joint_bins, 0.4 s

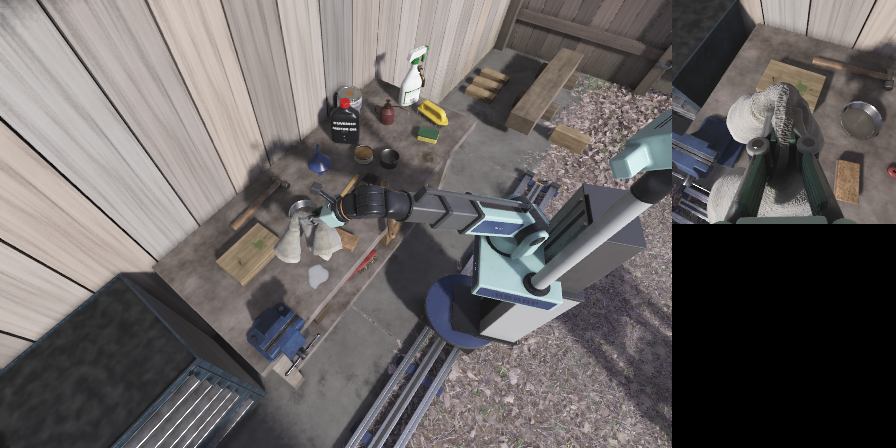R joints -31 121 105 107 -26 -73 -153, 730 293 1365, 80 -1 -59, -1 -100 0, 6. Torso joints 667. Base. Camera 476 784 2174, 17 -51 -84, -97 -26 -4

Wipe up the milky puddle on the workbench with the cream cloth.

128 121 123 123 127 134 131 17 128 128 128 128
